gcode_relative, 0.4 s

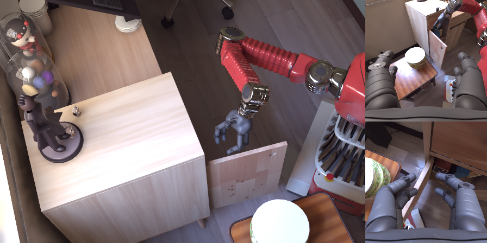R 485 -452 801, 52 -21 -83, -37 -93 1, 39, tips 18 -28 146, 18 27 146, -18 27 146, -18 -27 146. L 442 94 1030, 24 -85 -48, -97 -21 -12, 126, tips 18 74 147, 18 -74 147, -18 -74 147, -18 74 147. Camera 1232 -125 2511, -39 -26 -88, -43 90 -7

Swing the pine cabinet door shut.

T1 G91 G1 X50.1 Y71.0 Z-1.4 A0.4 B1.4 C1.2 S39.9
